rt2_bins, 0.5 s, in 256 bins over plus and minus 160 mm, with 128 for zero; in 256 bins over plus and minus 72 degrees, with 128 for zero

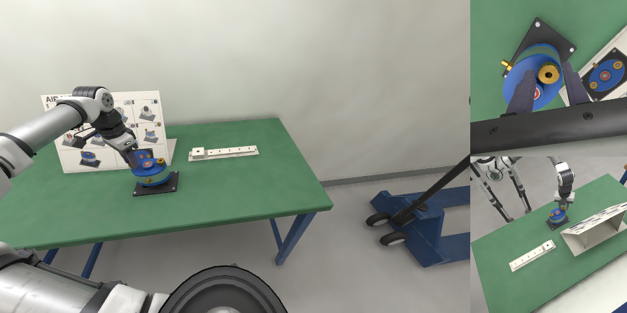R 717 273 131, 0 0 -100, 68 74 0, 36. Camera 251 -13 545, 72 -12 -69, -16 -99 0

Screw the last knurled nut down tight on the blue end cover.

0 128 128 128 128 128 145 255
